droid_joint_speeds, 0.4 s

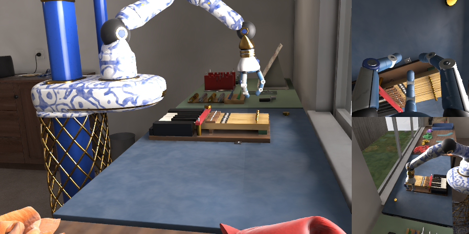R joints -49 55 -40 92 45 47 42, 548 199 880, 6 2 -100, 64 -77 2, 41, tips 0 -29 147, 25 14 147, -24 14 146. Torso joints 585. Base. Camera 603 -1296 1137, -24 94 -23, 97 23 -5

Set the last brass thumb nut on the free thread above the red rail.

[0.34, 0.38, 0.24, -1.00, -0.33, 0.30, -0.87, 0.70, 0.000, 0.000, 0.000, 0.000, 0.000, 0.000, 0.000, 0.000, 0.000, 0.002, 0.000, 0.000, 0.000]
